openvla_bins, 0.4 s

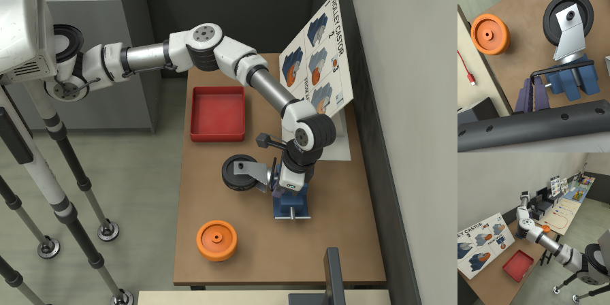R 115 88 1143, -25 57 78, 19 -77 62, 6. Camera 1150, -3 -58 -81

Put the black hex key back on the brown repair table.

146 159 123 114 206 164 1
